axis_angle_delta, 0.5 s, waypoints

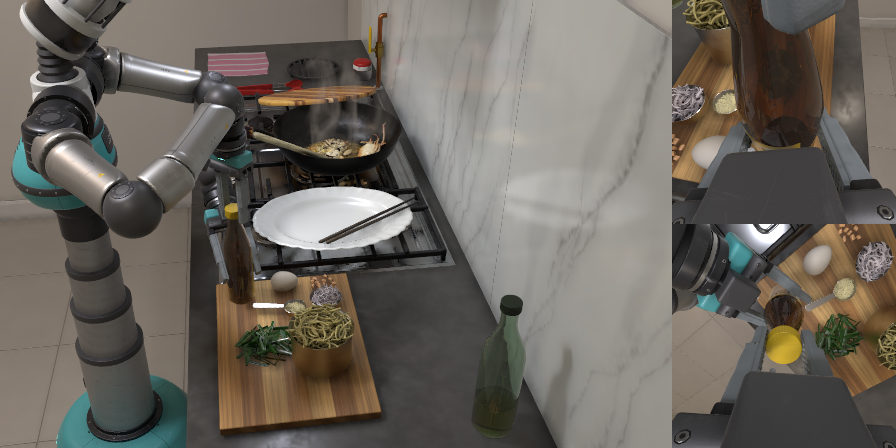R 328 -213 219, 1 0 -100, 73 -68 0, 32. L 331 -229 91, 19 -81 -56, -97 -23 0, 54. Camera 343 -1476 1022, 12 82 -55, 99 -14 0

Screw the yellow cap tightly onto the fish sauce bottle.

right position: 0.1 -0.3 -0.2; rotation: 0.00 0.00 -1.00 61.4; gripper: 0.0
left position: 0.0 0.0 0.0; rotation: -0.18 -0.23 0.96 0.5; gripper: 4.5
